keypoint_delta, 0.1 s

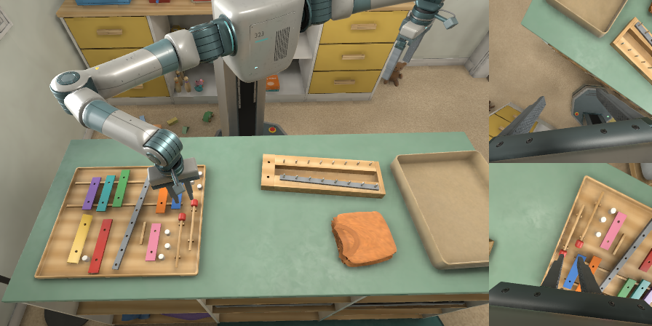R -201 785 418, -1 100 2, -96 0 -27, 34. L 532 631 848, 0 100 0, -73 0 -68, 128. Base. Camera 1658, -1 82 57, 100 1 0

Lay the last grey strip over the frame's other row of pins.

R492500499500500498499500500 L500500500 B500500500
